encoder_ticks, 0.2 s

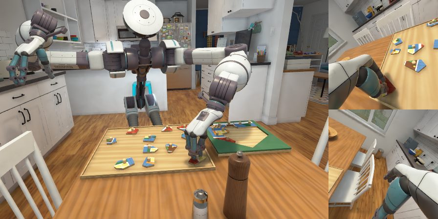R joints 118 100 -56 129 -105 93 -119, 519 -537 313, 0 0 -100, 82 -57 0, 119, tips 21 -14 152, 30 130 154, 6 130 155. L joints 128 30 -104 78 110 -43 -27, 875 17 37, 0 1 -100, -41 91 1, 0, tips 21 -44 153, 24 -74 155, 8 -54 92. Torso joints 291. Base. Camera 1424 -269 407, -91 28 -31, 30 95 -4
3392,3181,1416,3520,854,3109,696,119,21,-14,152,30,130,154,6,130,155,3499,2392,863,2937,3305,1555,1743,0,21,-44,153,24,-74,155,8,-54,92,291,0,0,2048

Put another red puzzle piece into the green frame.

3393,3182,1416,3520,855,3109,696,119,21,-14,152,30,130,154,6,130,155,3512,2393,857,2941,3312,1551,1746,0,22,-53,151,25,-66,152,8,-54,88,291,0,0,2048
